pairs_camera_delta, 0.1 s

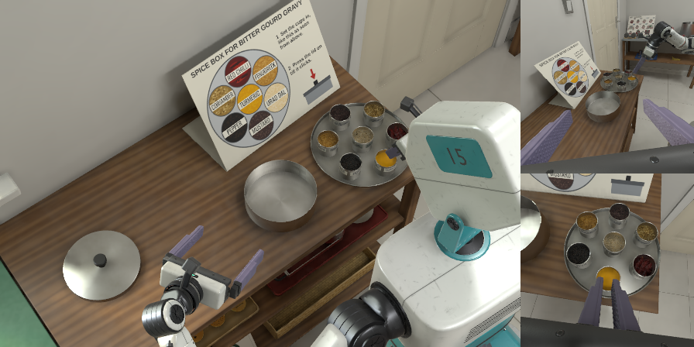R 338 -57 2014, -27 21 94, 78 -53 34, 16. L -66 147 1646, 42 -44 80, 90 33 -29, 128. Base. Camera 1785, -2 -54 -84

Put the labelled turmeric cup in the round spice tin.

R: position x=+0 y=+3 z=+6 rotation rx=+0.0 ry=+1.9 rz=+0.5 | L: position x=+0 y=+0 z=+0 rotation rx=+0.1 ry=+0.0 rz=+0.0 | base forward=+0 left=+0 turn_left=+0.0
